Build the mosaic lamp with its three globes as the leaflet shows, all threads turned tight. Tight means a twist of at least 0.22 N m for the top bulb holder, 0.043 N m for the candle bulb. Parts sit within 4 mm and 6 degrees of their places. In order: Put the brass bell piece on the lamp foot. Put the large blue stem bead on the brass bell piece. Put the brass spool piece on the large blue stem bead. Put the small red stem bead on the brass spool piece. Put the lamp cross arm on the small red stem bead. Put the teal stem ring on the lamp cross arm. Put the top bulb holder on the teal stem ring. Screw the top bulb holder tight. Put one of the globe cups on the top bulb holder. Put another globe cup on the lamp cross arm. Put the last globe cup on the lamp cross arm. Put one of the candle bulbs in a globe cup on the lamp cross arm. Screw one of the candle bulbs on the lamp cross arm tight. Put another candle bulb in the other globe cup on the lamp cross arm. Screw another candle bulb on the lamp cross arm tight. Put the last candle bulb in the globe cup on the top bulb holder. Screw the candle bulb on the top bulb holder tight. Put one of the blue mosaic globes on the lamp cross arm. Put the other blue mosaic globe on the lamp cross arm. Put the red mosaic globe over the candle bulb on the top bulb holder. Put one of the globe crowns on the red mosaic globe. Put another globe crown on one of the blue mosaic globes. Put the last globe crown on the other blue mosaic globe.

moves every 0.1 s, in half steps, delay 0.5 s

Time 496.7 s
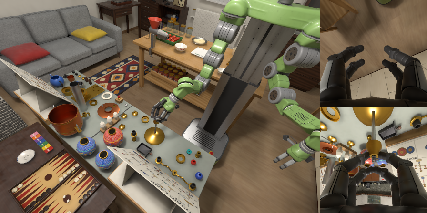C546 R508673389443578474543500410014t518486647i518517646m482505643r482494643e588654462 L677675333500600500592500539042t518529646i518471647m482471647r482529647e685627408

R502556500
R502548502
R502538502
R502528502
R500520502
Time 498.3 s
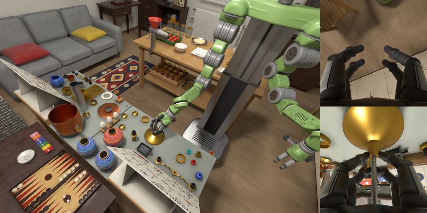C546 R509701389443578473543500410017t519485647i518518647m482506644r482493644e591656467 L677675333500600500592500539042t518529646i518471647m482471647r482529647e685627408

R519482509t500499500i500501500m500501500r500499500
R538486516t500493499i500507499m500510501r500490501
R556494519t500487499i500513500m500517502r500483502
R571498509i500511500m500518503r500482503
R584496494t500494500i500505500m500513502r500486502
R593494472500494498500r500493501
R599492450500486498500
R599492434503476496500m500502500
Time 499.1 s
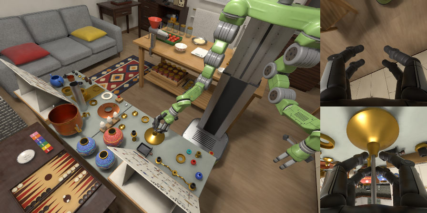C546 R516699391443578473543500410031t518477646i518524646m482515644r482484644e596658471 L677675333500600500592500539042t518529646i518471647m482471647r482529647e685627408

R596492423503468496500
R589494416503462494500
R586496414503460494500
R580500409503458494500
R577504404503456494500
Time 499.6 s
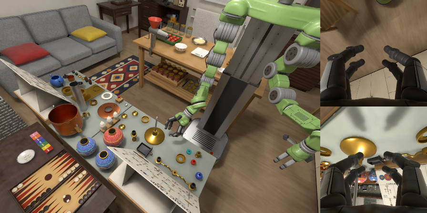C546 R540698382446578469551500414042t518471646i518529646m482528646r482472646e601659473 L677675333500600500592500539042t518529646i518471647m482471647r482529647e684627408

R573508402503458494500
R567512401503460494500
R559516406503466496500
R550518412503472496500
R538516433500480498500
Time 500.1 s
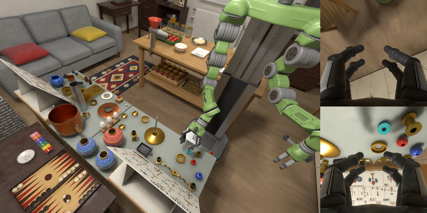C546 R561697362461581457575501433042t518471646i518529646m482529646r482471646e601657465 L677675333500600500592500539042t518529646i518471647m482471647r482529647e684627408

R525510455498488498500
R511504479
hold
hold
hold
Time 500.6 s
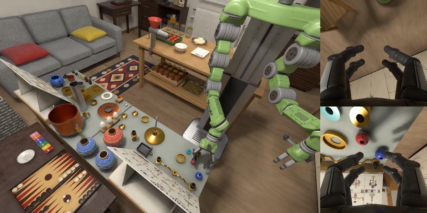C546 R577702337477584451591501458042t518471646i518529646m482529646r482471646e601650446 L677675333500600500592500539042t518529646i518471647m482471647r482529647e684627408

hold
R495514493
R490532484
R487542478502498500500
R487540478
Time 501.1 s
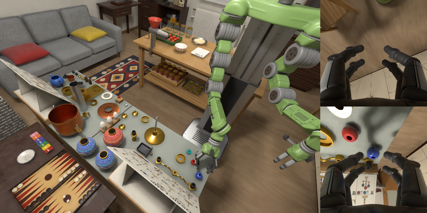C546 R579703333479584449592500461042t518471646i518529646m482529646r482471646e601647441 L677675333500600500592500539042t518529646i518471647m482471647r482529647e685627408

R491534482500500500500
R494526487t500502500i500498500m500498500r500502500
R497514493t500508500i500492500m500492500r500508500
R498504500t500512500i500488500m500489500r500511500
Rt500512500i500489500m500489500r500511500
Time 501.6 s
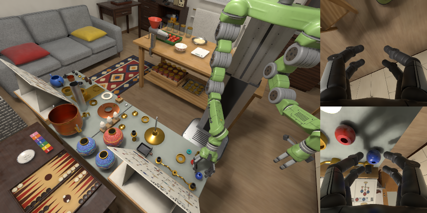C546 R577710329479584450592500462042t518471646i518529646m482529646r482471646e600644437 L677675333500600500592500539042t518529646i518471647m482471647r482529647e685627408

Rt500499500i500489500m500494500r500505500
Rt500496500i500502500m500499500r500505500
Rt500505499i500496499m500496499r500504499
Rt500512497i500488496m500489496r500512496
Rt500517494i500481492m500481492r500518492
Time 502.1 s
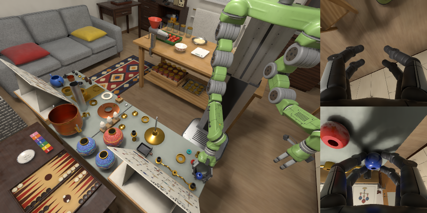C546 R576714326479584450592500461026t518480647i518523647m482521646r482479646e599639430 L677675333500600500592500539042t518529646i518471647m482471647r482529647e685627408

R499500504i500480492m500481492r500518492
R497490508
R492476511
R477458521t499509497i500487495m500489496r500509496
R462444535i500486495r500510496
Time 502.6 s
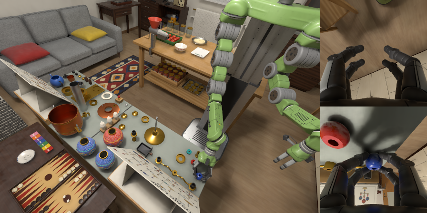C546 R576714326479584450592500462019t519484646i518519646m482517646r482485646e599639430 L677675333500600500592500539042t518529646i518471647m482471647r482529647e685627408

R446428551
R434416561t499512496i500484494m500487495r500513495
R427412566500504500500t499513495i500482493m500485494r500514494
R425414568500510500500t500514494i500481492m500484493r500515493
R423416569500522500500
